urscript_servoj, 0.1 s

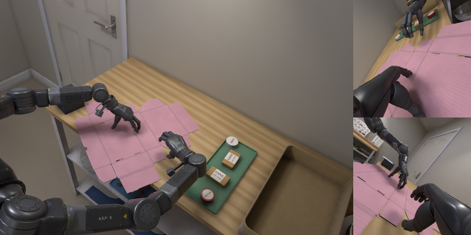R joints 56 31 -41 40 123 -70 -90, 618 -218 920, 21 54 -82, 30 76 58, 63, tips 15 8 125, 21 86 126, 4 86 126, -12 86 122, -28 88 109. L joints 68 13 -71 53 81 -53 -27, 615 17 883, 0 -1 -100, -54 84 -1, 96, tips 15 12 123, 24 -106 124, 6 -106 125, -10 -40 66, -21 -39 60. Torso joints 339. Base. Camera -52 -646 1893, 62 36 -70, 58 -81 9
servoj([0.9703, 0.5390, -0.7076, 0.6948, 2.1434, -1.2169, -1.5706]) # right
rq_move(89) # right
set_thumb([0.015, 0.008, 0.125]) # right
set_index([0.021, 0.086, 0.126]) # right
set_middle([0.004, 0.086, 0.126]) # right
set_ring([-0.012, 0.086, 0.122]) # right
set_little([-0.028, 0.088, 0.109]) # right
servoj([1.1945, 0.2338, -1.2404, 0.9208, 1.4153, -0.9186, -0.4659]) # left
rq_move(0) # left
set_thumb([0.015, 0.012, 0.123]) # left
set_index([0.024, -0.106, 0.124]) # left
set_middle([0.006, -0.106, 0.125]) # left
set_ring([-0.010, -0.040, 0.066]) # left
set_little([-0.021, -0.039, 0.060]) # left
set_torso([0.339])
set_base([0.000, 0.000, 0.0000])

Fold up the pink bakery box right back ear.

servoj([0.9702, 0.5390, -0.7077, 0.6957, 2.1435, -1.2170, -1.5700]) # right
set_index([0.021, 0.086, 0.125]) # right
servoj([1.1808, 0.2038, -1.2330, 0.8511, 1.4263, -0.9055, -0.5329]) # left
set_index([0.024, -0.105, 0.124]) # left
set_middle([0.007, -0.106, 0.125]) # left
set_base([0.000, 0.000, -0.0002])
